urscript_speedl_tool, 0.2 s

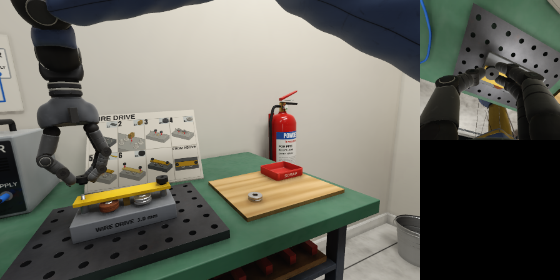R -309 145 441, 0 100 -1, 73 1 68, 18, tips 0 -20 175, 15 20 177, -15 21 178. Base. Camera 266, -1 18 98, 100 6 0

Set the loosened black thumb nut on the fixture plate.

speedl(in_tool([0.062, 0.014, 0.001, 0.02, -0.01, 1.88]), a=5)
rq_move(250)
set_thumb([0.000, 0.000, 0.000])
set_index([0.000, 0.000, 0.000])
set_middle([0.000, 0.000, 0.000])
set_base([0.000, 0.000, 0.00])
